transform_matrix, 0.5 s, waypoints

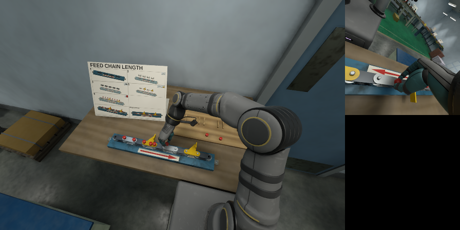R 306 272 935, 0 0 -100, -85 53 0, 5, tips 13 26 105, 13 50 106, 5 37 54. Base. Head 13 50. Camera 14 177 1503, 62 14 -77, 23 -97 0
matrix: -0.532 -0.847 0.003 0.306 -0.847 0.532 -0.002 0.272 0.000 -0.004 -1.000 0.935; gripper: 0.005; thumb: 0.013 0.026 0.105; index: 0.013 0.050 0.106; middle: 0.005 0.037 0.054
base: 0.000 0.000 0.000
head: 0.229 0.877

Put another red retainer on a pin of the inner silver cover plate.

matrix: -0.507 -0.862 0.001 0.299 -0.862 0.507 -0.003 0.279 0.002 -0.003 -1.000 0.935; gripper: 0.000; thumb: 0.014 0.035 0.103; index: 0.014 0.041 0.103; middle: 0.005 0.037 0.053
